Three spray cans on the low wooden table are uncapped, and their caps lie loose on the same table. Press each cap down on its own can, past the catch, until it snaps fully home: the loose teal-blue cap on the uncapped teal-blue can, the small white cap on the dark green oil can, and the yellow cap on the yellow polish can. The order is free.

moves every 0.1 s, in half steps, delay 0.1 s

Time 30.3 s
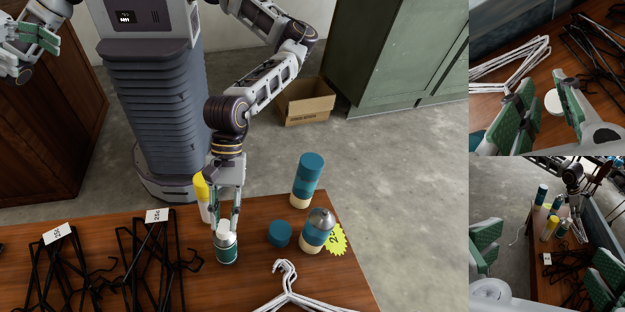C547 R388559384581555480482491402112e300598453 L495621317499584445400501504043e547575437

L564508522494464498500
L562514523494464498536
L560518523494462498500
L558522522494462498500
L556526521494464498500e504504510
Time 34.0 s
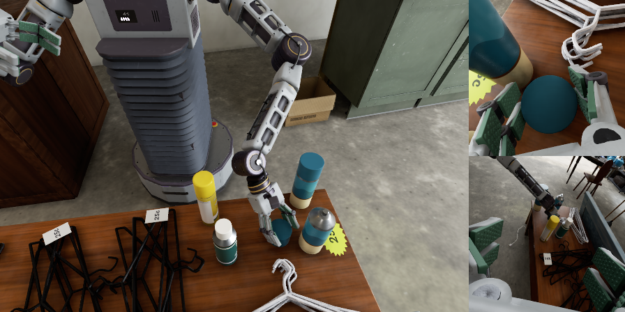C547 R388559384581555480482491402112e300598453 L532667330543575450424500435068e546589446

L499416502500502500500
L499402502
L501396503
L506392502
L507392505
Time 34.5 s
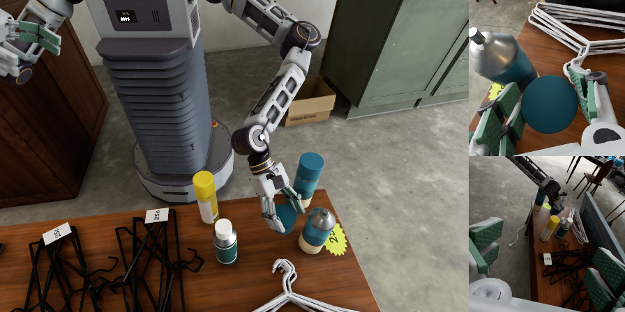C547 R388559384581555480482491402112e300598453 L532643330543575450424500435068e552580448

L514394508500502500500
L524400514
L539412521
L546428525
L545448523
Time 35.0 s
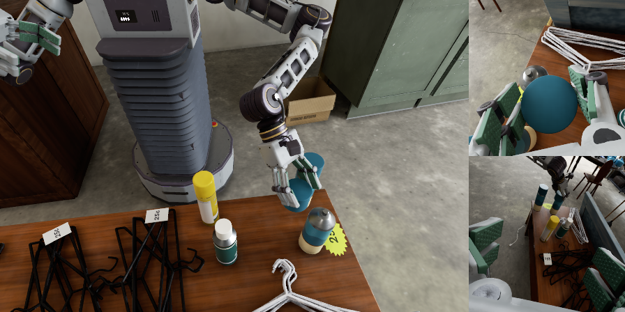C547 R388559384581555480482491402112e300598453 L540620334542575449423500436068e560569455

L535468519
L520484510
hold
hold
L509498489
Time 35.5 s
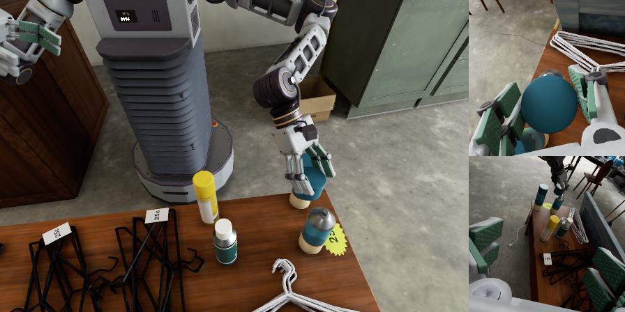C547 R388559384581555480482491402112e300598453 L545616336542576450423500436068e562566458

L521502474
L535508456
L541514448
L535530456e480516470
L524546473
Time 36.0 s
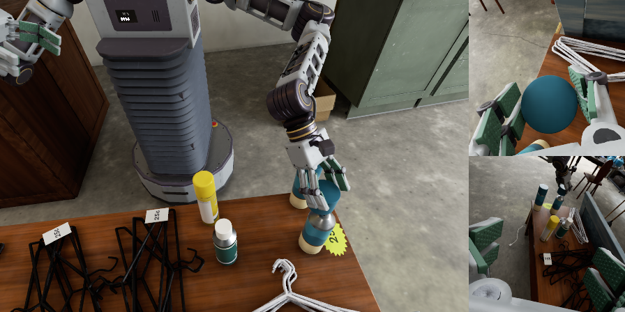C547 R388559384581555480482491402112e300598453 L553620326542576450423500436068e558570452

L511544489
L503534499
L497524503
L497518503
L499508502
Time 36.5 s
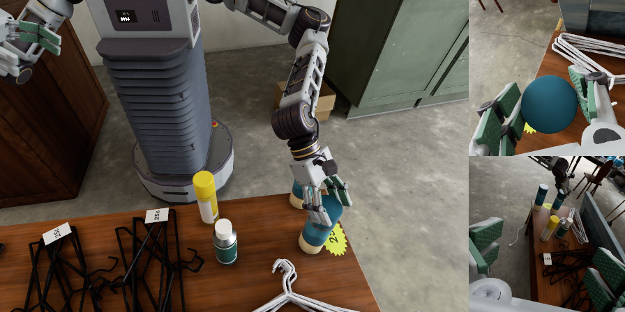C547 R388559384581555480482491402112e300598453 L555630324542575450423500436068e557572450

hold
hold
L499502502500502500516
hold
L499500502
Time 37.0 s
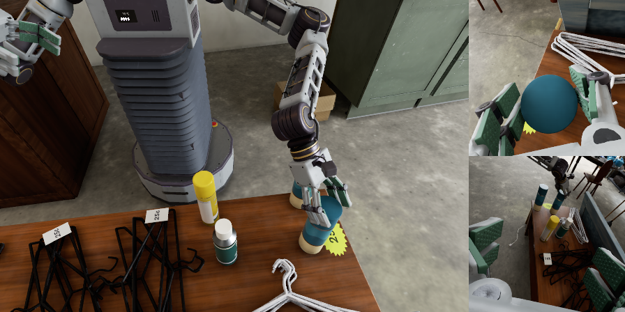C547 R388559384581555480482491402112e300598453 L555630324541576449422500437084e557573451

hold
L498492504
L499478502
L499462502
L499442502502500501500
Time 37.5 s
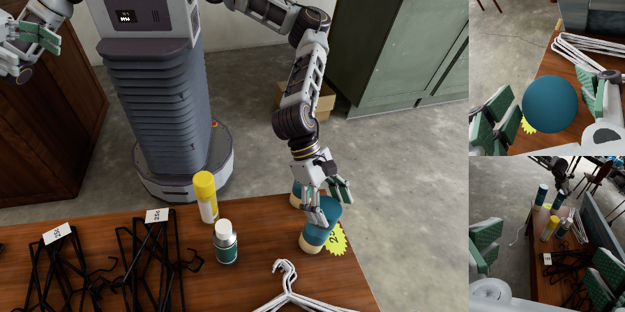C547 R388559384581555480482491402112e300598453 L555627324541576449422500437085e557571451

L500434500505500504500
L502454496513498510500
L503484497520498515500
L502502496520500515500
L503500499512500512500
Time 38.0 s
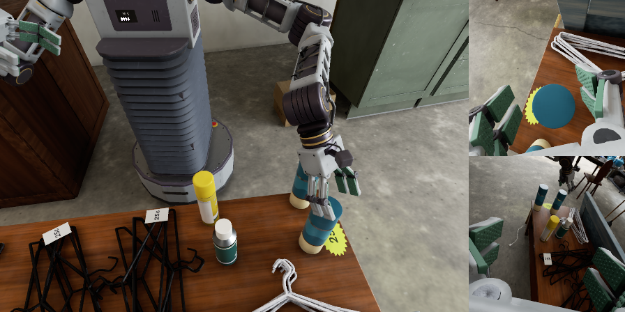C547 R388559384581555480482491402112e300598453 L556619323534584459423501436085e555569447

L500498500507500505500
L499496502502500501500
hold
hold
L499496502500500500460
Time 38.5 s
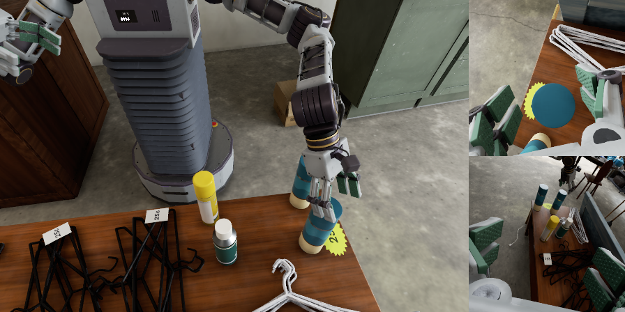C547 R388559384581555480482491402112e300598453 L556620323532587461423500437085e555570445

L499496502500500500460
L499494502500500500460
L498494504500500500460
L497496503500500500460
L497496501500500500470
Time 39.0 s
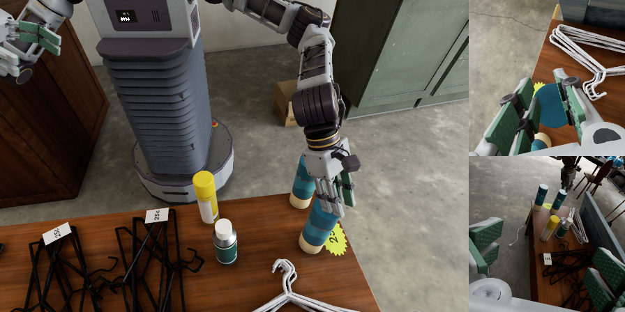C547 R388559384581555480482491402112e300598453 L556620323532587462423501437016e555569445

hold
L499496502
L498498504
L498508504
L496520505
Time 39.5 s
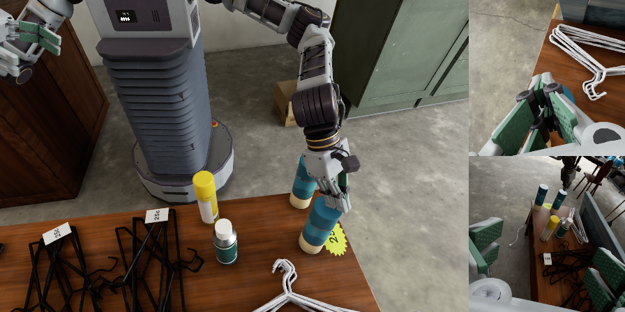C547 R388559384581555480482491402112e300598453 L556620323532587462423500437000e555570445

L496528505
L497528503
L497538503
L497552503
L496564505
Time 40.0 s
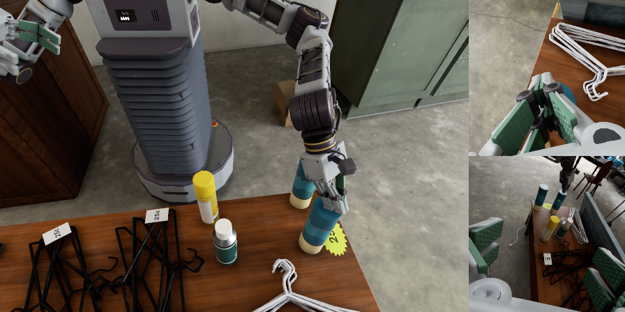C547 R388559385581555480482491402112e300598453 L555623324532586460423500436000e554571446

L496572505
L496574505
hold
hold
L496558505
L496536505
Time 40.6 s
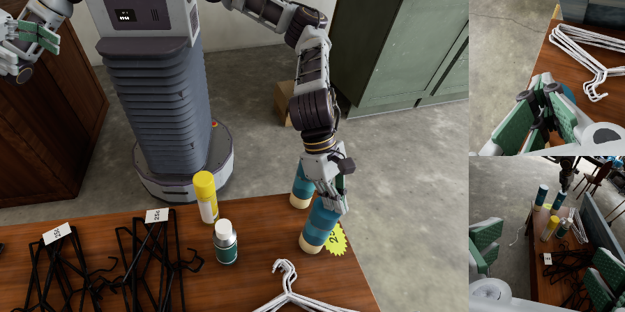C547 R387559385581555480482491402112e300598453 L555623324532586460423499436000e554571445

L496504505
L495466507502500501533
L490428513
L483398525498500499540
L471400540500500500540
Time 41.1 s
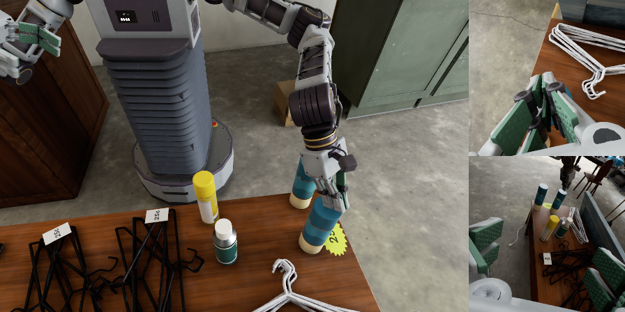C547 R388559384581555480482491402112e300598453 L554615325532586461423500436018e556567447

L465416544500500500540
L469436537500500500540
L479454526502500501540
L488474514502500501530
hold
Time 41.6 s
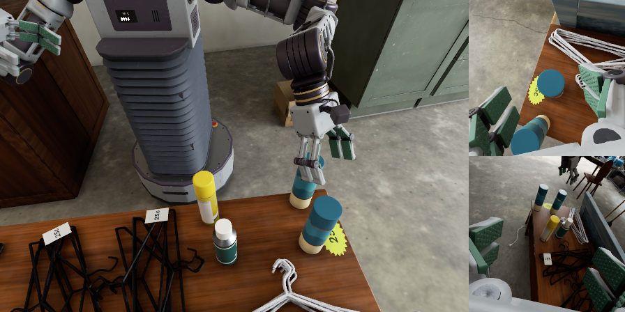C547 R388559384581555480482491402112e300598453 L547598333532587461423500437110e560563451

hold
hold
hold
hold
hold
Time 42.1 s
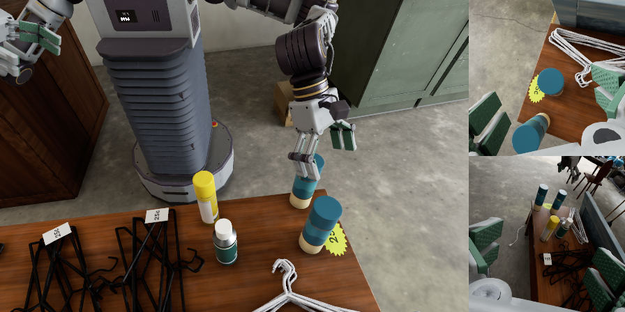C547 R388559384581555480482491402112e300598453 L547597333532587462423500437112e560563451

hold
hold
hold
hold
hold
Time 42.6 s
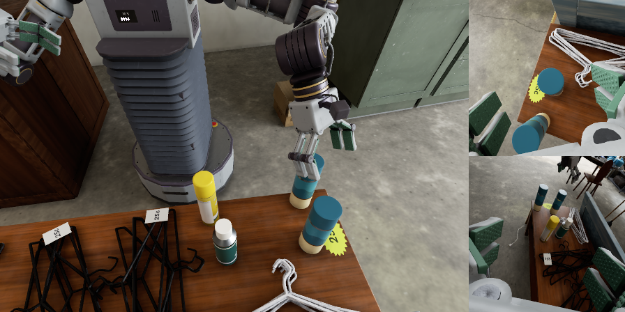C547 R388559384581555480482491402112e300598453 L547597333532587462423501437112e560563451

done
